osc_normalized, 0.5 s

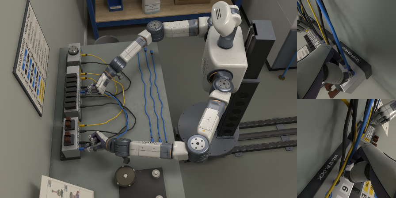R 760 166 63, 95 12 -30, -17 97 -16, 0, tips 14 36 126, 17 55 127, 7 45 63, -10 43 56, -22 42 51. L 703 497 64, 92 27 -29, -16 92 36, 0, tips 16 -37 125, 16 -56 126, 7 -45 63, -10 -43 56, -22 -41 51. Base. Camera 351 1065 1322, 5 -57 -82, -100 -6 -2

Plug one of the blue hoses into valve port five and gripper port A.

[-0.021, 0.001, 0.036, 0.000, 0.000, 0.000, 0.82, -0.006, -0.144, 0.023, -0.025, 0.165, 0.031, -0.006, -0.007, 0.044, 0.003, -0.021, 0.053, 0.003, -0.014, 0.040, -0.017, 0.000, 0.038, 0.000, 0.000, 0.000, 0.82, -0.009, 0.135, 0.027, -0.018, -0.140, 0.025, -0.006, 0.008, 0.064, 0.001, 0.020, 0.060, 0.005, 0.012, 0.044, 0.000, 0.000, 0.000]
